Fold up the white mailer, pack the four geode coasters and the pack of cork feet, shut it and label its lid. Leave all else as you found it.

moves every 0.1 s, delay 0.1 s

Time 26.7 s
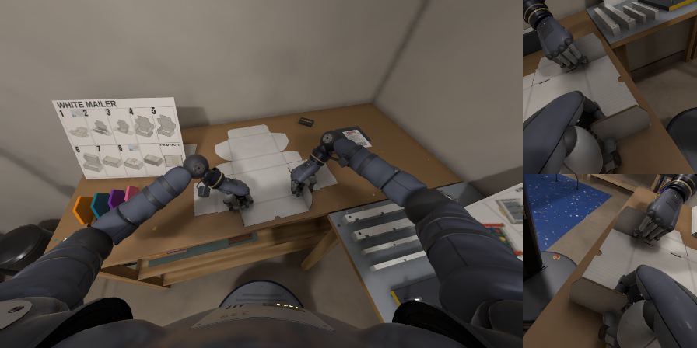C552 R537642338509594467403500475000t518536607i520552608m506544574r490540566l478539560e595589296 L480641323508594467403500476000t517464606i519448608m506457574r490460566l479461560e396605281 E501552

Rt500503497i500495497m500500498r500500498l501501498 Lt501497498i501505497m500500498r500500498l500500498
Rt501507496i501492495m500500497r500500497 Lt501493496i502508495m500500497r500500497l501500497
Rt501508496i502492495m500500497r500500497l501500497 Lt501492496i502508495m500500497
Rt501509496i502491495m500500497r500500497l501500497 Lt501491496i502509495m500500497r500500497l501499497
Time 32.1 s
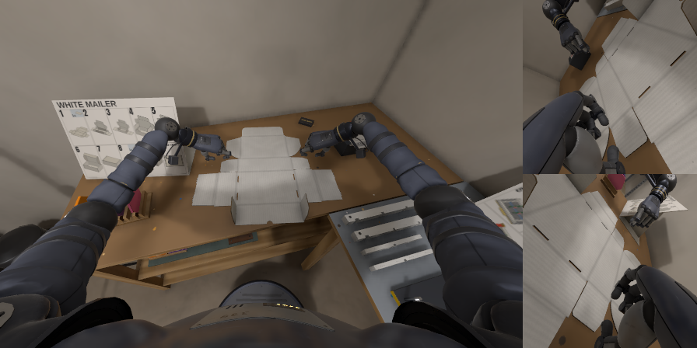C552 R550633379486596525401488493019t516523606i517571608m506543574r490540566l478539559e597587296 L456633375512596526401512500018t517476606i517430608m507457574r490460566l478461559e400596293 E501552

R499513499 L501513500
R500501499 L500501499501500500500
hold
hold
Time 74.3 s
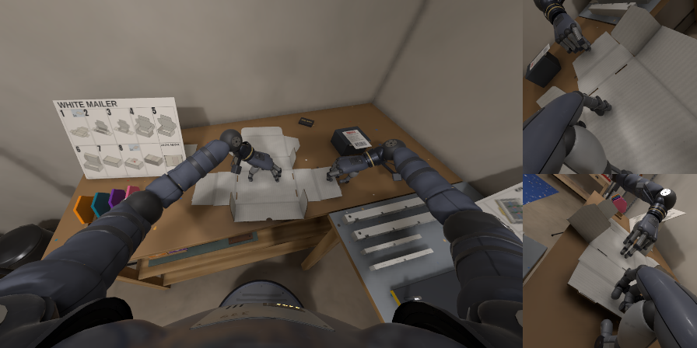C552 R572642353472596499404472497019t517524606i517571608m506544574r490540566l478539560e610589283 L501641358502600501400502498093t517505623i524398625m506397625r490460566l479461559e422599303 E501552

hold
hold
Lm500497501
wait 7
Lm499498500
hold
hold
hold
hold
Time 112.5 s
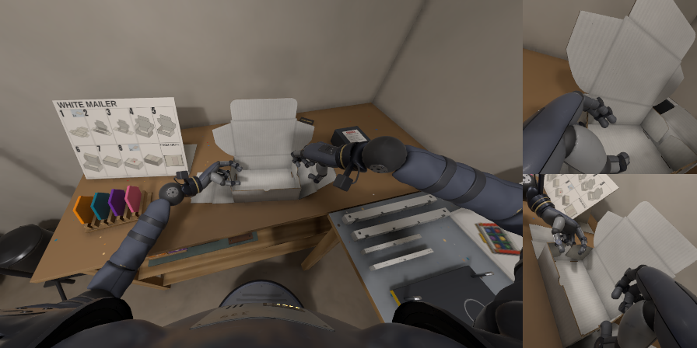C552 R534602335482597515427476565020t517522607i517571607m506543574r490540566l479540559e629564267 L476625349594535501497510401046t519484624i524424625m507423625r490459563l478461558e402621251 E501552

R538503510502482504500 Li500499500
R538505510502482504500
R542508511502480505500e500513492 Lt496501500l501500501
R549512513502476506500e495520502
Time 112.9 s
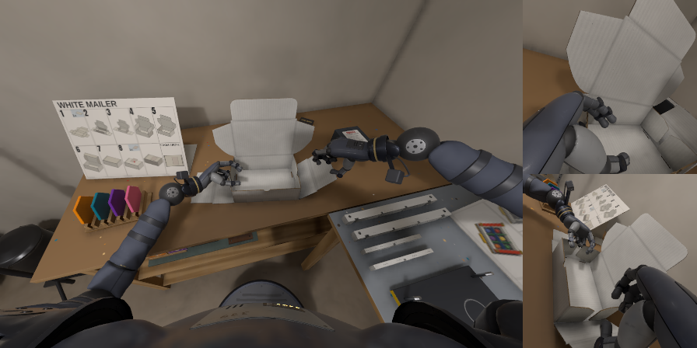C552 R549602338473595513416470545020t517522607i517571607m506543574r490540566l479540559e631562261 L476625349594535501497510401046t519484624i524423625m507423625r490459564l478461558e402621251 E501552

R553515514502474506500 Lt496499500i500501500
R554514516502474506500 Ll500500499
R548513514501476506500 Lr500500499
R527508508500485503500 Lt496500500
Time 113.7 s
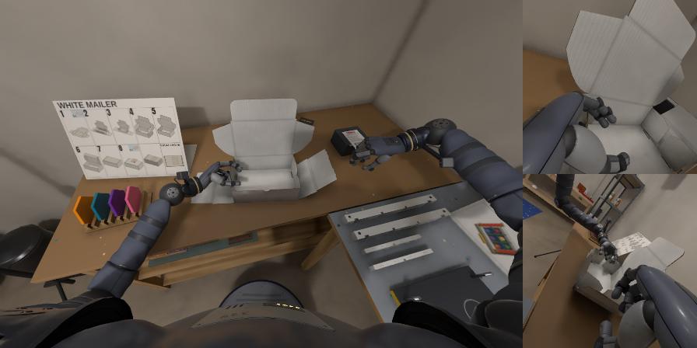C552 R578609345458591500409458500020t517522607i517571607m506543574r490540566l479540559e625573271 L476626349594535501497510401046t519484625i524424625m508423625r491459563l479461557e402621251 E501552

Lm499500500l500500501
hold
hold
Lr499500501
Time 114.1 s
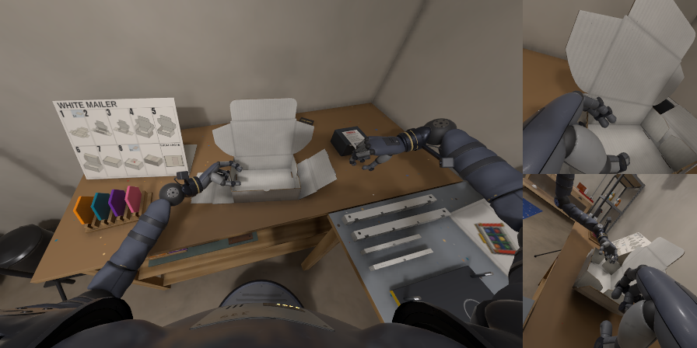C552 R578609345458591500409458500020t517522607i517571607m506543574r490540566l479540559e624573271 L476626349594535501497510401046t519484625i524423625m508422625r491459564l479461558e402621251 E501552

R499500500
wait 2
Li500501500m499501500
Rt500499501i500502503m500500501
Rt501494509i499509511m500501513r500500503l500499501
Rt501482517i501522517m499514535r499500526l502497516
Rt499473515i502528512m498545546r496531552l499511540
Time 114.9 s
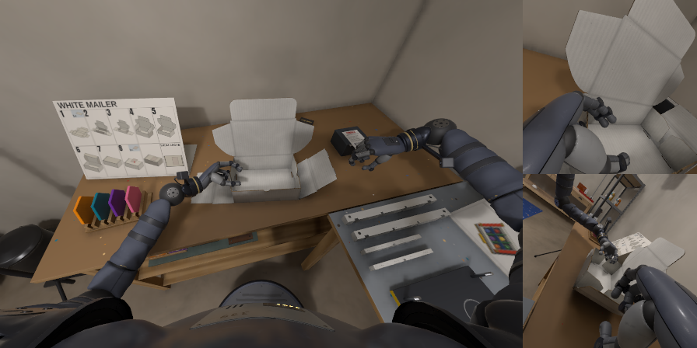C552 R577609345458591500409458500027t517518613i516578616m506543583r490539569l479539561e625573271 L476626349594535501497510401046t519484625i524424625m508422625r490459564l479461558e402621251 E501552

Rt500475507i505522504m499553534r497559549l493546545
Rt498485500m500542514r499557525l492565523
Rt498493498m500524501r501533503l493550501
Rr501515498l500521495
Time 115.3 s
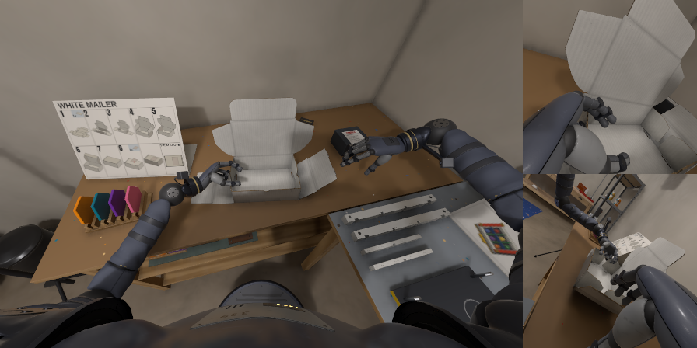C552 R577609345458591500409458500094t517491624i520605624m504595626r487590624l473580609e625573271 L477626349594535501497510401046t519484625i524424625m508422625r490459564l479461558e402621251 E501552

Rr500509499l501505498
Rt500499500m500502500l501502499
Rl500503499
Li500499500
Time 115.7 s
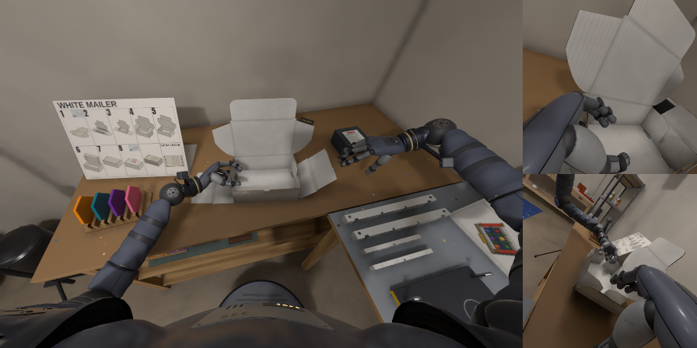C552 R577609345458591500409458500096t515488623i521605624m504606625r488606622l472602603e625573271 L477626349594535501497510401046t519484625i524424625m508422625r490459564l479461558e402621251 E501552

R498506502500500501500t500511501i500495501m500493500r500494500l500497502
R494521505499499505500i500488501m500487500r500488500l500490505
R489534507499498508500t500513500i500486500m500488500r500489500l500490505
R485538507500497509500t500512500i500489500m500487500r500489500l501490504
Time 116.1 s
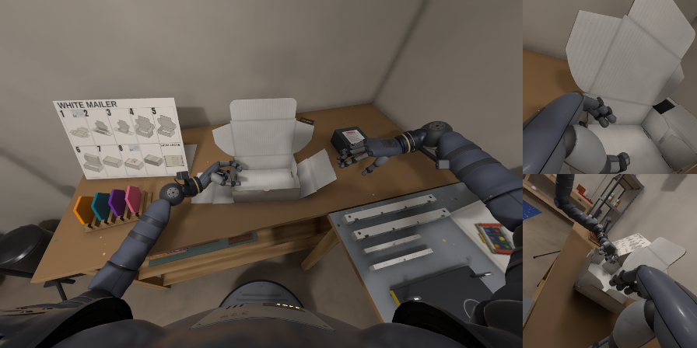C552 R576615346454589499411454499083t515498624i521596626m504597625r488598622l472597606e621578274 L476626349594535501497510401046t519484625i524423625m508422625r490459564l479461558e402621251 E501552

R481532505500498509500t500513500i500488500m500488500r500489500l501489502e485518512
R472521502499499507500t500507500i500494500m500495500r500489500l500494501e489513507
R464507501500500506500t500505500i500495500m500495500r500496500l500496500 Li500501500
R460497499500500507500t500505500m500499500r500496500
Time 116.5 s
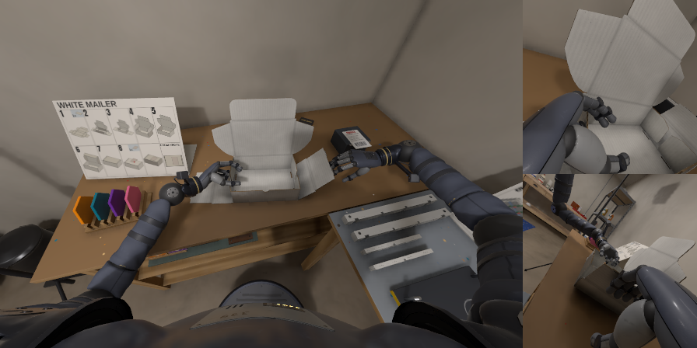C552 R567625347444583497417444497059t515510624i521583625m504585625r488585622l473585609e617584277 L476625349594535501497510401047t519484625i524423625m508422625r490459564l479461558e402621251 E501552

R461491499500500507500t501514499i500494500m500496500 Lr500500499l500500499
R461489499499500507500t501523496i500488499m500494499
R460491499499500508500t500496500i500501500m500499500
R459495498500500510500i500505500e490512503 Li500499500
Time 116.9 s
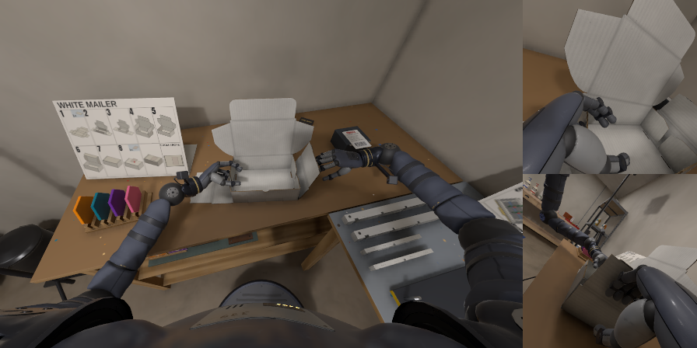C552 R550622347436577497424436497039t516525623i521576625m504580625r488582622l473584609e614589278 L476626349594535501497510401046t519484625i524424625m508422625r490459564l478461558e402621251 E501552

R461499498500500508500 Lr500500501l501500500
R466502499500500502500m499502501
R472504499500500494500 Ll501500501
R480507500501500484500i500503500 Lt498499500i500501500
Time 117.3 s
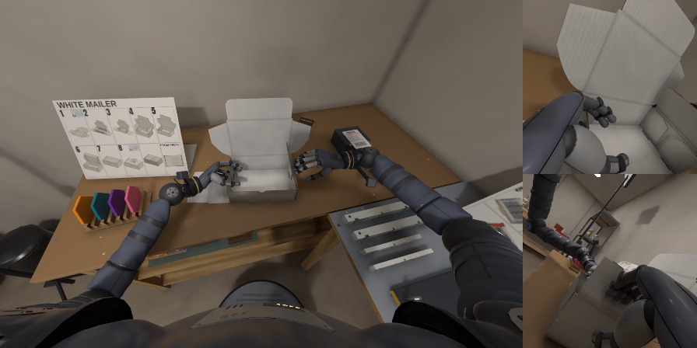C552 R534621346429570497430429497052t515513624i521579625m504581625r488582622l473584609e609593279 L476626349594535501497510401047t517484625i524423625m508422625r490459564l479461558e402621251 E501552

R486509500501500476500i500503500m500501500 Lt499497500i500502500m499503500r500500499l500500499
R489512499501500473500 Lt499496499r500500498l500500498
R491513500501500475500i500500501e502478515 Lt499498499r500500497
R496509500501500485500i500499500m501498501 Lt499500500m499501500l500499498
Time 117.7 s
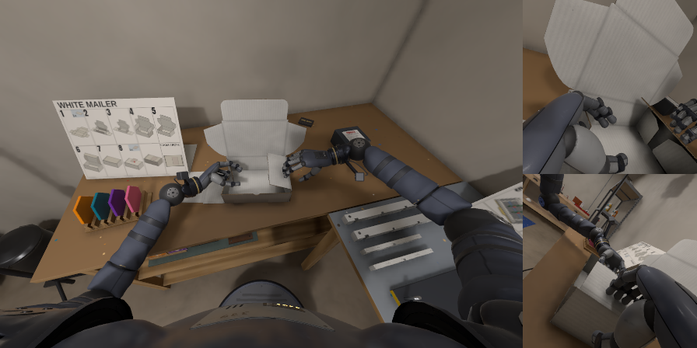C552 R528624346452588498412452496055t515513624i521582625m503584625r488582622l473584609e610587284 L476626349594535501497510401044t516483624i524425625m507423625r490459563l479461557e402622251 E501552

Lt499502500i500499500l500499499
Rm500499502 Lr500500501
Ri500499500m500498502 Lt499502500l501501501
Li500499500r500500502l501501502
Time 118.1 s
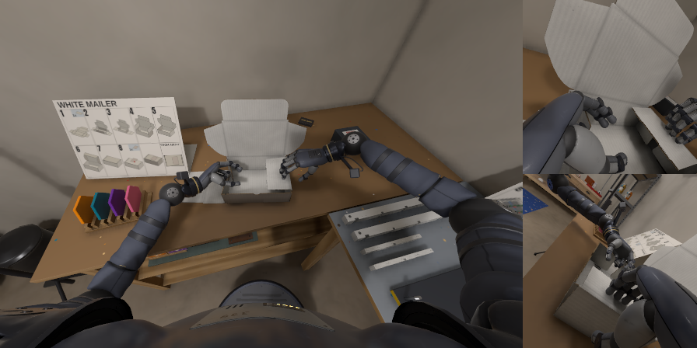C552 R527624346462593499407463496055t515513624i521582625m504583624r488582622l473584609e610583286 L476626349594535501497510401045t516483624i524424625m507423625r490459562l478460556e402621251 E501552

Ri500498500
R500508500i500499500
R501503500m501498502 Lt499501500m499500500r500500501l500500501
R500499499
R495498496498501504500 Lr500500501
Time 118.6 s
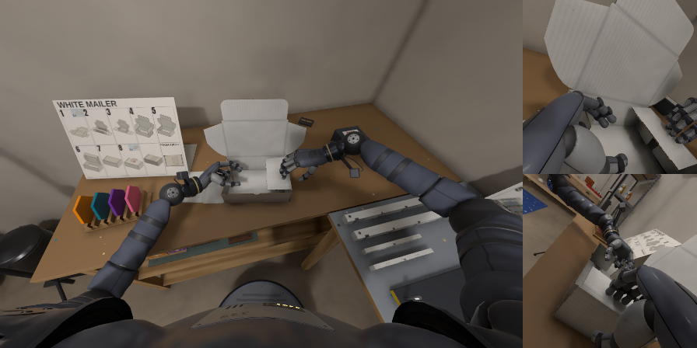C552 R527624346463593499407463496054t515513624i521581625m504582625r488582622l473584609e610583286 L476626349594535501497510401046t516484624i524423625m507422625r490460564l479461558e402621251 E501552

R490500492499502511500m500498501 Lt499499500i500501500m499502500
R486502493499502511500 Lt499497500m499503500r500500499l500500499
R485505496499501506500m500501500 Li500502500r500500498l500499498
R487509499500501495500 Li500501500m499502500r500500497
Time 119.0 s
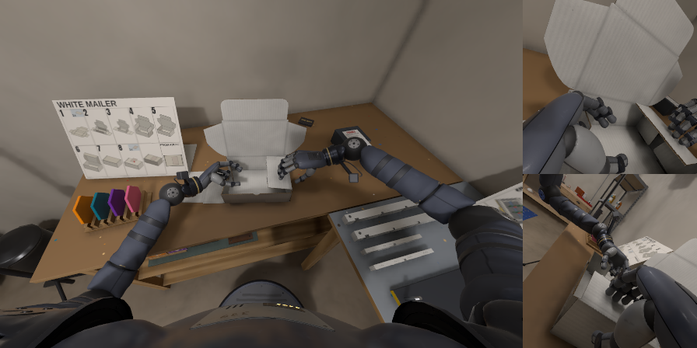C552 R523623344452588499412452498052t515513624i521581625m504579627r488582622l473584609e610587284 L476626349594535501497510401045t516484624i524424625m507423625r490460564l478461558e402621251 E501552

R490511500500500485500 Lt499500500m499501500
R495507501500500487500m500501499 Lt499501500i500499500r500499500
Lm499500500r500500501
Lt499501500l501501501
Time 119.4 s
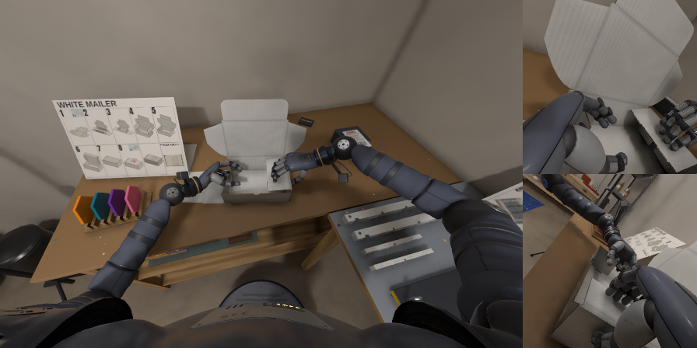C552 R519626344464593499407464499054t515512624i521581625m505581625r488582622l473584609e609585287 L476626349594535501497510401044t516483624i524425625m507423625r490459562l478460556e402621251 E501552

Rm499500500 Lt499501500i500499500r500500502
hold
Lt499501500l500500501
R500502501499500499500t500504500i500497500m500501500r500497500l500497500 Lr500500501
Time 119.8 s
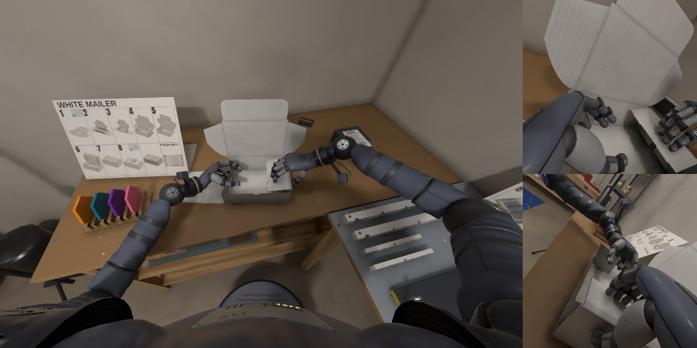C552 R519626344464593500407464499054t515512624i521581625m504582625r488582622l473584609e609585287 L476626349594535501497510401046t516484624i524424625m507423625r490459563l479461557e402621251 E501552

R501506501493500495500t500501500i500495500r500495500l500495500e495493509 Lt499501500
R502510501485499490500i500499500l500495500
R503513501480498487500t500507500i500497500m500497500 Lt499501500r500500501
R503514501478498486500t500508500i500497500r500499500l500498500
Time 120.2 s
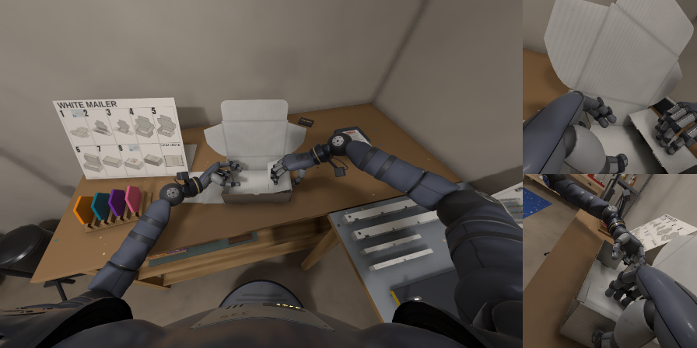C552 R520629343473595486404473502052t515513624i521579625m504583625r488579622l473579609e606583291 L476626349594535501497510401046t516484624i524423625m507423625r490459564l478461558e402622251 E501552

R503513502478497487500m500497500 Ll500500501
R503513502479496488500t500505500i500496500m500496500l500497500
R503511501484496491500t500505500i500496500m500496500r500499500l500496500
R503507501490497493500t500504499i500496499m500496500l499500500
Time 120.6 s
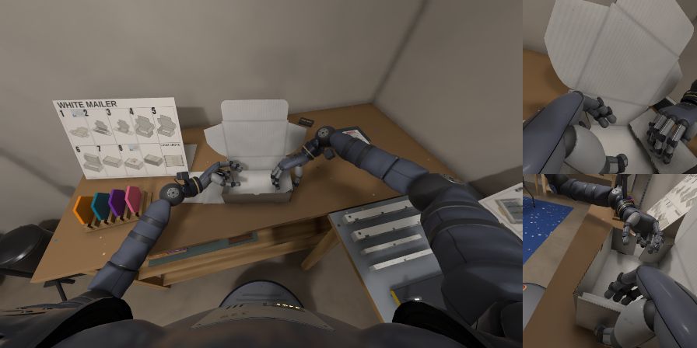C552 R522634342492588454400492502038t515523624i521574625m504578625r488579622l473577609e592581303 L477626349594535501497510401046t516484625i524423625m507423625r490459565l478461559e403622251 E501552

R503504500495499496500t500504499i500496499m500496500l499500500
R502501500t500504499i500496500m500496500l499499500
Rt500504500i500496500l500499500
R502500500t500505499m500496499l500499500
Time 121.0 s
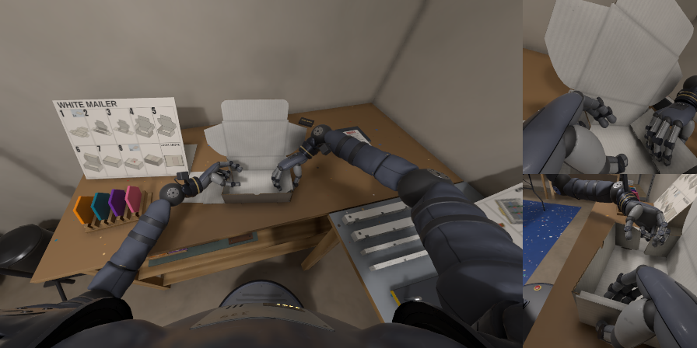C552 R522634342496586450400496502032t515527623i521571625m504576625r488579622l473577609e589581304 L477626349594535501497510401046t516484625i524423625m507423625r490459565l478461559e403622251 E501552

Rt500506499i500495499m500495499r500498500l500499500 Ll501500499
R502500500t501507498i500494499m500494499 Lt499500500
R502499500t501508498i500493499l500498500 Lr500500499
Rt501509498i500493499m500494499r500498500
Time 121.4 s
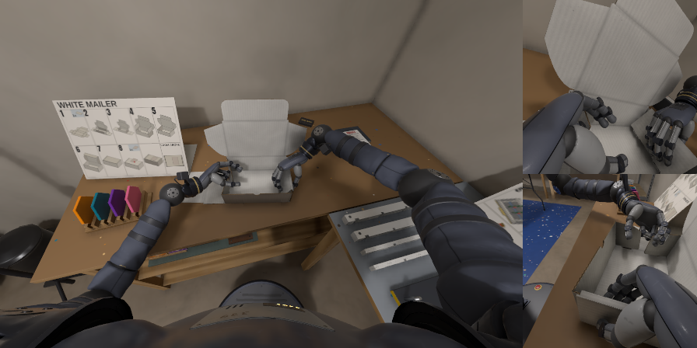C552 R523635342496586450400496502028t515529623i521570625m504574625r488578622l473576609e590581304 L477626349594535501497510401047t516484625i524423625m507423625r490459565l479461558e403622251 E501552

Rt501509498i500492498m501494499r500498499
R501499501t501510498i500491498m501493499r500498499l500499500
Rt501512497r500498500l500499500
R501499501t501513496i499490498m500493498l500499500
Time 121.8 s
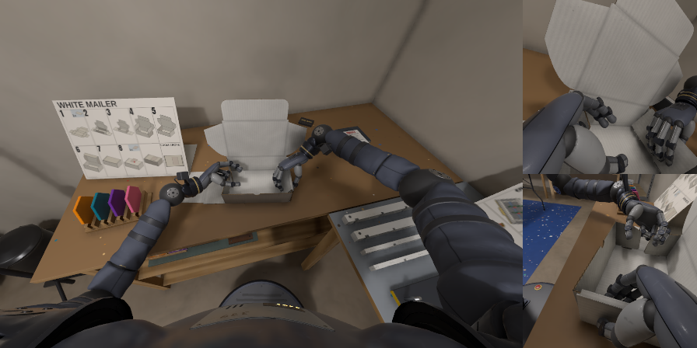C552 R523634342496586450400496502024t516531623i521568625m504572625r488576621l473575609e590581304 L477626349594535501497510401047t516484625i524423625m507423625r490459564l479461558e403622251 E501552

Rt501514496i499490498m500492498r500498500l500499500
Rt501515495i499489497r500497500
Rt502516495i500488497m500492498l500499500
R501500500t502518494i500488497r500497500l500499500
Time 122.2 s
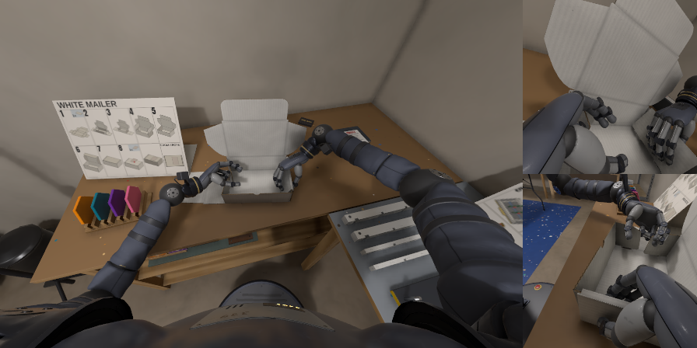C552 R523634342496586450400496502022t515532623i521567625m504571625r488574621l473574609e590581304 L477626349594535501497510401047t516484625i524423625m507423625r490459564l479461558e402622251 E501552

Rt502519494i500487497m500492498
Rt502520493i499487496m500492498r500497499l500499500
Rt502521492i499485495m500491497r500497499
Rt502522492m500490497l500498500
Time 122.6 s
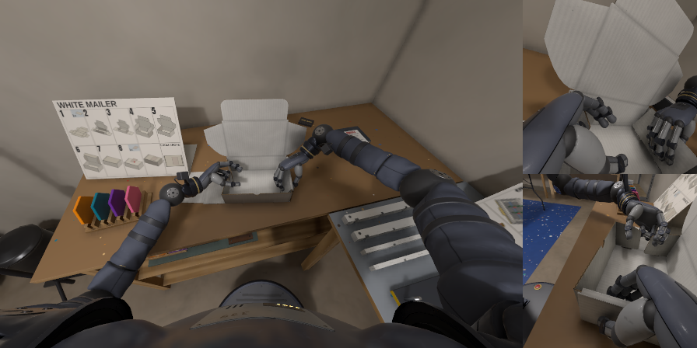C552 R523634342496586450400496502020t516533623i521566625m504570625r488572621l473573609e590581304 L477626349594535501497510401047t516484625i524423625m507423625r490459564l479461558e402622251 E501552

Rt502523491i500484495
Rt502519493i500487496m501492498
R499501501t501507498i500495499m500497499r500499500l500501500
R499502501t500501500i499500500m500499500r500499500l500499500
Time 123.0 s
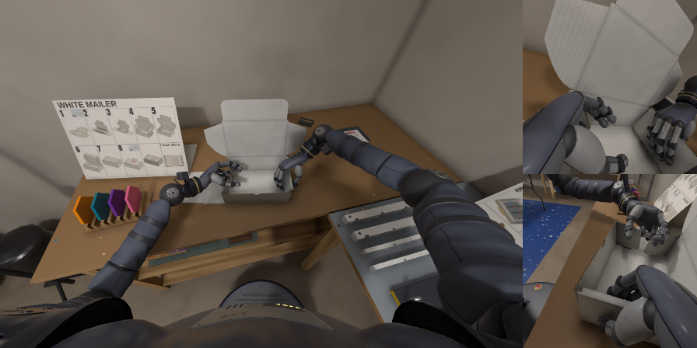C552 R523634342496586450400496501020t515532623i521566625m504569626r488571621l473572609e590581304 L477626349594535501497510401046t516484625i524423625m507423625r490459564l479461558e402622251 E501552

R499502500t500501500m500499500r500499500l500498500
R499502500i500499500m500499500r500499500l500497500
hold
Rt500504499
Rm500499499
Rt500505498i500498499m500498499
Rt500503499i500497499m500497499r499500500l499500500
Rt501514496i500491498m500495499r500499500l500499500
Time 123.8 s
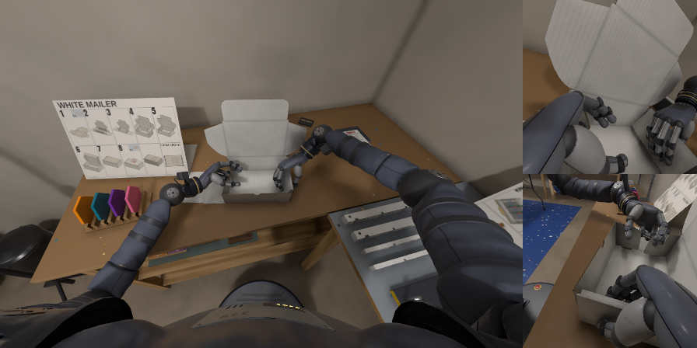C552 R523635342495586450400496501023t515530623i521566625m504569625r488571621l473570609e590581304 L477626349594535501497510401046t516484625i524423625m507423625r490459564l479461558e402622251 E501552

R501501500t502525491i500486496m501492497r500497500
Rt503530488i500484495m501491497l500498500
R500499501r500497499
Ri499485495m500493498r500497499
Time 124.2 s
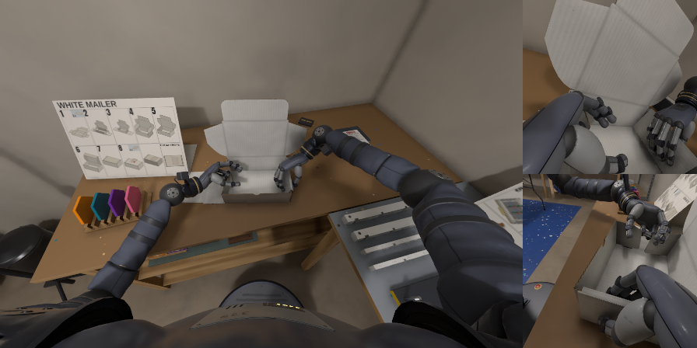C552 R523635342496587450400496501015t516534623i521563625m504566624r488569621l473569609e590581304 L476626349594535501497510401046t516484625i524423625m507423625r490459564l479461558e402622251 E501552

R499498501l500499500
Rt502525489r500498500
R500498501l500499500
hold
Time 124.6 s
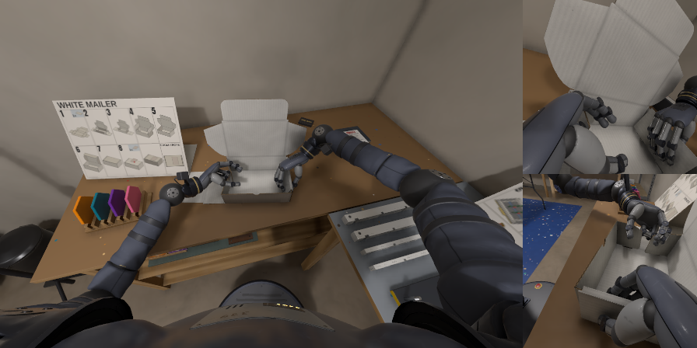C552 R523635342496587450400496501014t516535623i521563625m504565625r488567621l473568609e590581304 L476626349594535501497510401046t516484625i524423625m507423625r490459564l479461558e402622251 E501552

hold
R501500501
Ri500485494r500498500l500498500
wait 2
R500501501t501514495i499492497m500497499
R499502501t500501500i500499500m500499500r500501500l500501500
